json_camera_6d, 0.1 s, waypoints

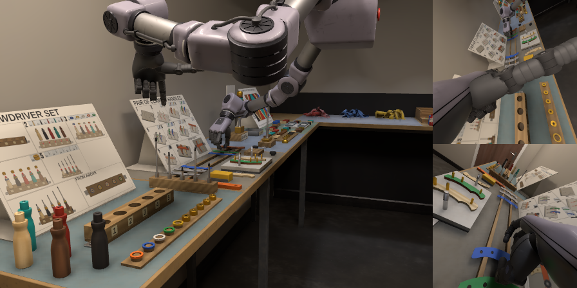R 25 22 1632, 0 98 18, -57 15 -81, 17, tips 15 24 108, 23 69 110, 5 43 75, -11 40 66, -27 38 59. L -141 -86 902, 3 100 1, 14 0 -99, 76, tips 122 -1 32, 30 -143 97, 5 -40 64, -11 -38 59, -27 -36 55. Base. Camera 1196, 0 -98 -18
{"right": {"position": [0.025, 0.022, 1.632], "rotation": [0.821, 0.098, -0.562, -0.571, 0.147, -0.808], "gripper": 0.017, "thumb": [0.015, 0.024, 0.108], "index": [0.023, 0.069, 0.110], "middle": [0.005, 0.043, 0.075], "ring": [-0.011, 0.040, 0.066], "little": [-0.027, 0.038, 0.059]}, "left": {"position": [-0.141, -0.086, 0.902], "rotation": [0.989, -0.034, 0.142, 0.142, 0.002, -0.990], "gripper": 0.076, "thumb": [0.122, -0.001, 0.032], "index": [0.030, -0.143, 0.097], "middle": [0.005, -0.040, 0.064], "ring": [-0.011, -0.038, 0.059], "little": [-0.027, -0.036, 0.055]}, "base": [0.000, 0.000, 0.000]}

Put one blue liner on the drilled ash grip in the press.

{"right": {"position": [0.025, 0.031, 1.634], "rotation": [0.821, 0.099, -0.562, -0.571, 0.147, -0.808], "gripper": 0.018, "thumb": [0.016, 0.023, 0.108], "index": [0.023, 0.069, 0.110], "middle": [0.005, 0.043, 0.075], "ring": [-0.012, 0.040, 0.065], "little": [-0.027, 0.038, 0.059]}, "left": {"position": [-0.141, -0.086, 0.903], "rotation": [0.989, -0.037, 0.143, 0.143, 0.002, -0.990], "gripper": 0.075, "thumb": [0.122, -0.001, 0.032], "index": [0.031, -0.143, 0.097], "middle": [0.005, -0.040, 0.064], "ring": [-0.011, -0.036, 0.060], "little": [-0.027, -0.035, 0.055]}, "base": [0.000, 0.000, 0.000]}
